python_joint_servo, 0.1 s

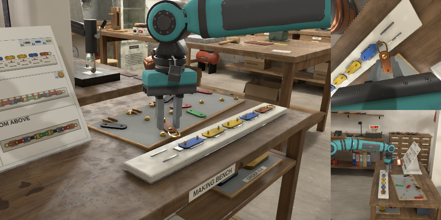R joints -5 13 86 0 81 52, 785 63 67, 0 0 -100, 73 68 0, 27. Camera 512 704 333, 38 -87 -32, -91 -41 2
arm.servo_j([-0.086, 0.220, 1.497, 0.001, 1.422, 0.905])
arm.gripper.move(0.027)

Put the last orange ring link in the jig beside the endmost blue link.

arm.servo_j([-0.108, 0.215, 1.503, 0.001, 1.422, 1.167])
arm.gripper.move(0.022)
